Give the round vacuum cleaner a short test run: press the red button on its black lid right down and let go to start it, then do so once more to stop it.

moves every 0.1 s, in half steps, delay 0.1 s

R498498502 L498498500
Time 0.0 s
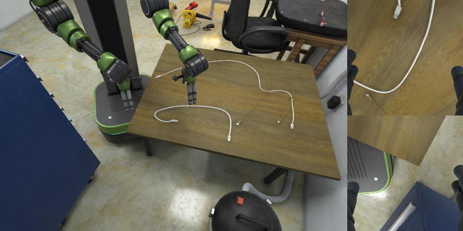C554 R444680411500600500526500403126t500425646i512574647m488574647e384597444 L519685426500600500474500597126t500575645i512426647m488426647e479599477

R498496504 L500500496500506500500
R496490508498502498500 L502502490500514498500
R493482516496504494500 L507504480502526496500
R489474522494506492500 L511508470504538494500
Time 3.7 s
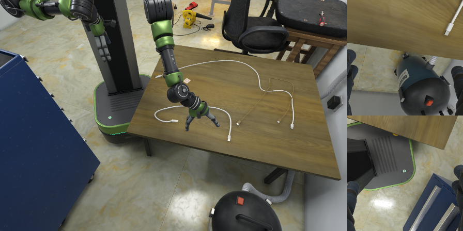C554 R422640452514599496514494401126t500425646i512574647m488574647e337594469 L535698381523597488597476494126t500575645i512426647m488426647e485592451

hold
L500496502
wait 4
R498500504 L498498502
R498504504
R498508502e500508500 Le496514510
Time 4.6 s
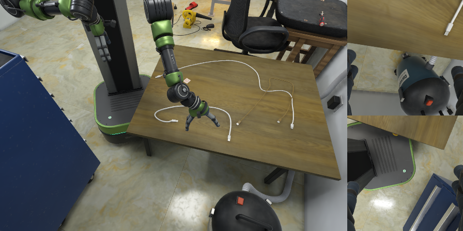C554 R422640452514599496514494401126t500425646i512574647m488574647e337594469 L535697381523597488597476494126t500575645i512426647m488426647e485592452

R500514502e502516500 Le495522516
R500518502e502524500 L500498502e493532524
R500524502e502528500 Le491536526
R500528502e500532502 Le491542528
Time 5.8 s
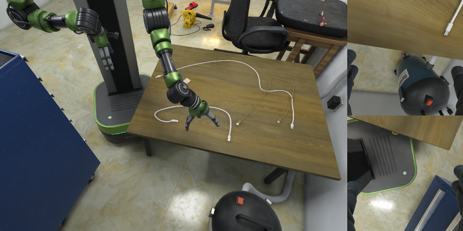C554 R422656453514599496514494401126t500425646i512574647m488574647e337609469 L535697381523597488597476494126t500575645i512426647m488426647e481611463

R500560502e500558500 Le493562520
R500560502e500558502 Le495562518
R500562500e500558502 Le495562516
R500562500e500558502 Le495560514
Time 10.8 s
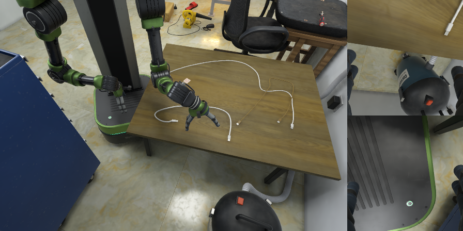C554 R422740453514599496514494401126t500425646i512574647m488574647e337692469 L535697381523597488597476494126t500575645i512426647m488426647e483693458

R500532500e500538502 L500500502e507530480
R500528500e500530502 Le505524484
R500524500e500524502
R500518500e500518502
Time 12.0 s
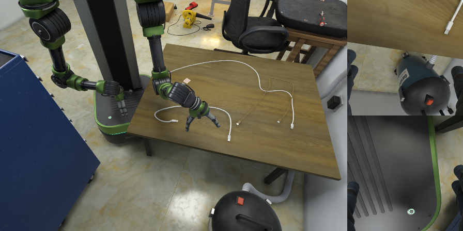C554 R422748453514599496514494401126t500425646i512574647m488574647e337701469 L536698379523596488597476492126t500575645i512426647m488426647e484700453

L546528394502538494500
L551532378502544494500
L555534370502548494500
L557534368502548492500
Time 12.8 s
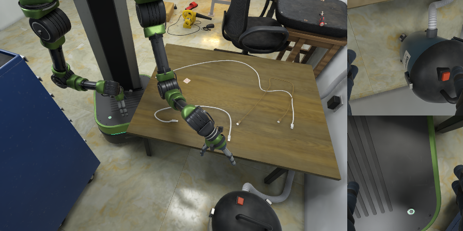C554 R422748453514599496514494401126t500425646i512574647m488574647e337701469 L552708342522596481581472449126t500575645i512426647m488426647e494691437

L557532368500548494500
L550528386500542494500
L539520410500532496500
L524512443500522496500
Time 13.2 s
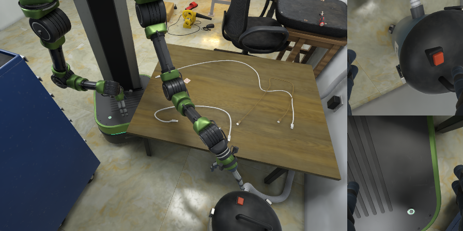C554 R422748453514599496514494401126t500425646i512574647m488574647e337701469 L561713322520595478565470430126t500575645i512426647m488426647e501679425

hold
hold
hold
L500498500498500500500
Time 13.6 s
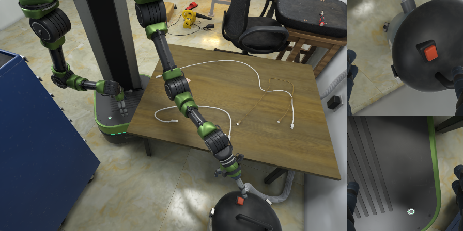C554 R422748453514599496514494401126t500425646i512574647m488574647e337701469 L563715316519595476559470425126t500575645i512426647m488426647e505673420

hold
L500502500
L500526500
L500552500
L500570500
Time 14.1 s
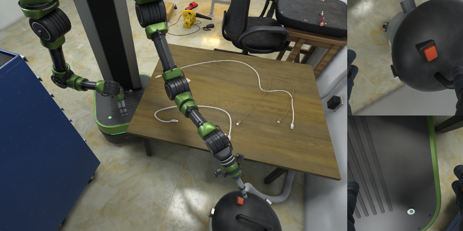C554 R422748453514599496514494401126t500425646i512574647m488574647e337701469 L563716316519595476559469426126t500575645i512426647m488426647e505673421

L498572500
L498562500
L498550502
L496540504
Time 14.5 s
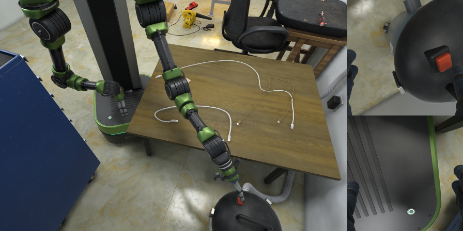C554 R422748453514599496514494401126t500425646i512574647m488574647e337701469 L563727316519595476559469426126t500575645i512426647m488426647e505673420

L496536508
L494534510
L494534512
L494534512t500496502
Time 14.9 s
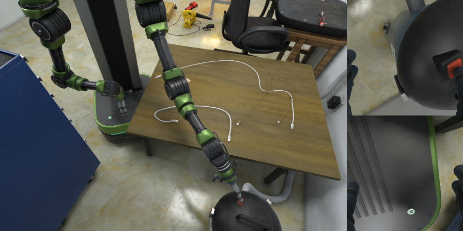C554 R422748453514599496514494401126t500425646i512574647m488574647e337701469 L563732316520595475559468426126t500578644i512426647m488426647e505673421

L494534512t500494503
Lt500491504
Lt500488505
L498524506t500486506
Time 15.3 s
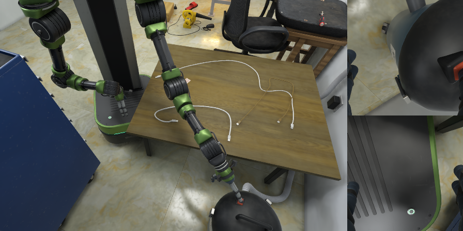C554 R422748453514599496514494401126t500425646i512574647m488574647e337701469 L562734317521594472558465427126t500584641i512426647m488426647e504676422

Lt500484507
Lt500482508
Lt500481508
L498520506t500480508
L502506500t500479508
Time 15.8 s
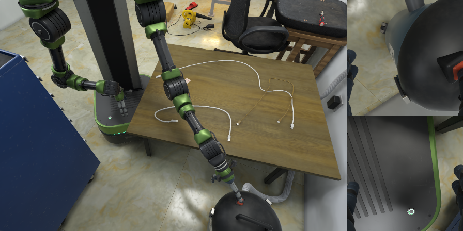C554 R422748453514599496514494401126t500425646i512574647m488574647e337701469 L562734317522593471558464427126t500582642i512426647m488426647e503676423

L506490492t500477509
L508468490t500477508
L506454492t500480507
L502450498
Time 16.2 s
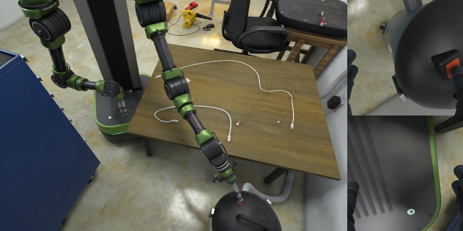C554 R422748453514599496514494401126t500425646i512574647m488574647e337701469 L563731315521594473559465427126t500572647i512426647m488426647e504674421

L498452502t500491503
L496464506t500498501
L496476506t500511496
L496492506t500515495
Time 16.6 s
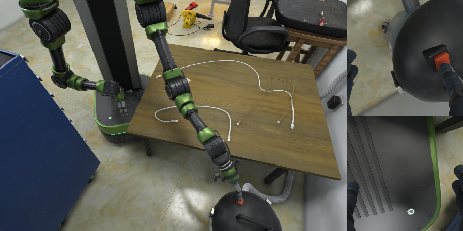C554 R422748453514599496514494401126t500425646i512574647m488574647e337701469 L563725315519595475559468426116t500559651i512426647m488426647e505672420

L498504504t500513495
L498518502
L498528502
L500532502
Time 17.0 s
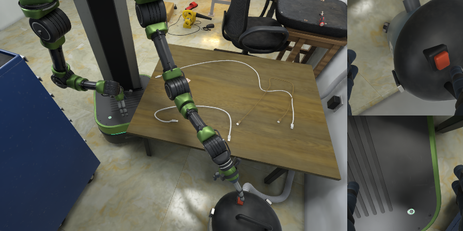C554 R422748453514599496514494401126t500425646i512574647m488574647e337701469 L563725316519595476559469426126t500574646i512426647m488426647e505673420

L498534502
L498534504
L494534508
L494532510
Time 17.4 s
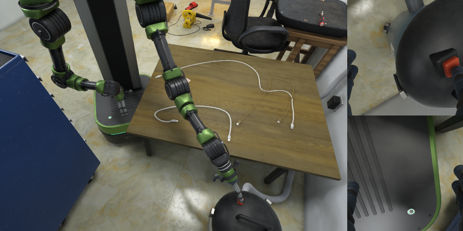C554 R422748453514599496514494401126t500425646i512574647m488574647e337701469 L563730316519595476559469426126t500576645i512426647m488426647e505673420

L494534512
L494534512t500496502
L494534512t500494503
Lt500491504
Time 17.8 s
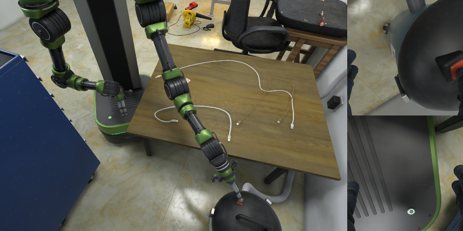C554 R422748453514599496514494401126t500425646i512574647m488574647e337701469 L562733317521594474559467426126t500581642i512426647m488426647e504674422

L496528508t500488506
Lt500486507
Lt500484507
Lt500482508
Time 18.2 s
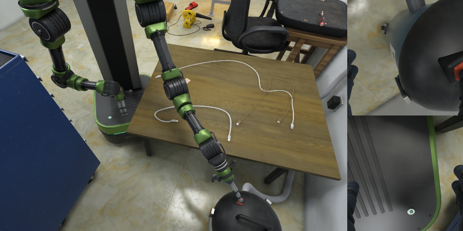C554 R422748453514599496514494401126t500425646i512574647m488574647e337701469 L562734317522593472558464427126t500584641i512426647m488426647e503676423

Lt500480508
L498520506t500479508
L502506498t500478508
L506490492t500477508
L508470490t500478508
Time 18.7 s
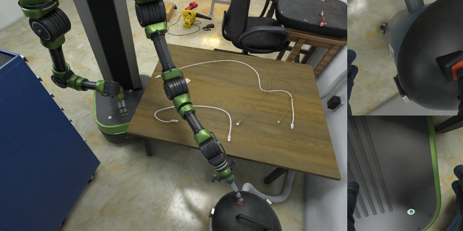C554 R422748453514599496514494401126t500425646i512574647m488574647e337701469 L563733317522593471558464427126t500580643i512426647m488426647e504676422

L504448492t500480507
L498416504
L491386516t500491503
L483366533t500505499
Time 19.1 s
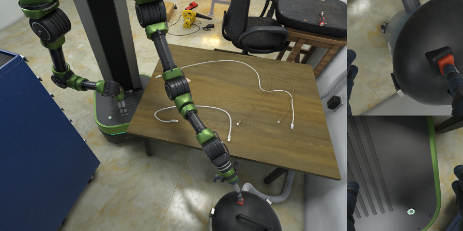C554 R422748453514599496514494401126t500425646i512574647m488574647e337701469 L563727315520595475559468426118t500561650i512426647m488426647e505673420

L478368541t500514496
L479404537t500514495
Lt500509496
hold
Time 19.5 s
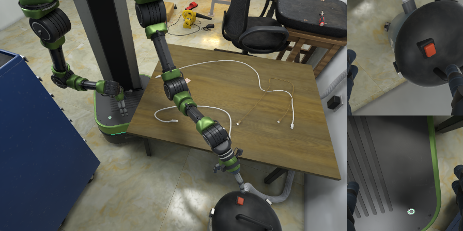C554 R422748453514599496514494401126t500425646i512574647m488574647e337701469 L561707320519595475559468426126t500571648i512426647m488426647e503677423

L498492504t500502499
hold
hold
hold
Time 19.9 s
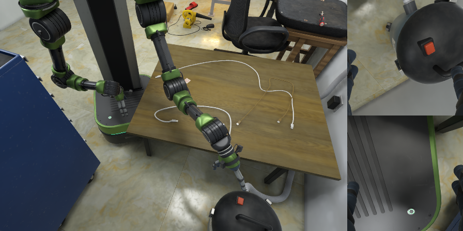C554 R422748453514599496514494401126t500425646i512574647m488574647e337701469 L560705321519595476559469426126t500575646i512426647m488426647e503677424

hold
hold
hold
hold
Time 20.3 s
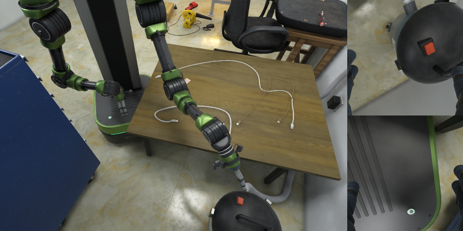C554 R422748453514599496514494401126t500425646i512574647m488574647e337701469 L560705321519595476559469426126t500575645i512426647m488426647e503677424

hold
hold
hold
hold
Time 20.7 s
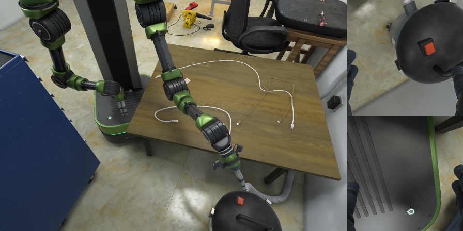C554 R422748453514599496514494401126t500425646i512574647m488574647e337701469 L560705321519595476559469426126t500575645i512426647m488426647e503677424

done
